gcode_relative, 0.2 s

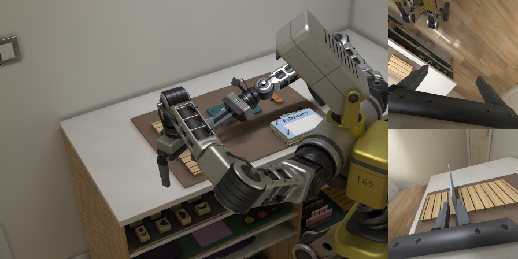R 493 -24 90, 39 85 -34, 91 -42 0, 17. L 323 360 245, 0 0 -100, 0 100 0, 110. Base. Camera -407 1191 1172, 51 -63 -59, -80 -60 -5

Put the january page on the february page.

T1 G91 G1 X0.5 Y1.4 Z-0.5
